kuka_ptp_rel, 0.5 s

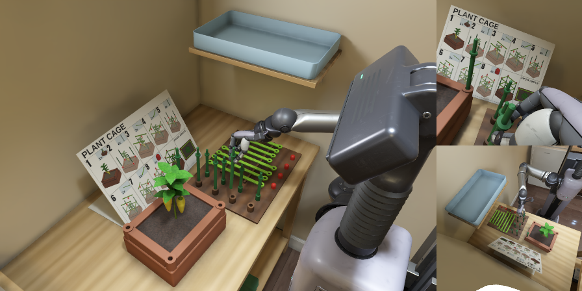R joints 68 104 112 130 -97 -43 58, 428 -270 975, 13 45 -88, 96 -28 0, 2, tips 12 27 104, 14 45 106, 5 37 58, -9 31 53. Torso joints 737. Base. Camera 87 392 1657, 39 -65 -65, -85 -52 1

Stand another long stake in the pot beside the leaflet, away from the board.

PTP_REL {A1 7.78, A2 -22.42, A3 8.78, A4 -1.45, A5 -13.24, A6 -29.14, A7 26.96}
GRIP(0.0)
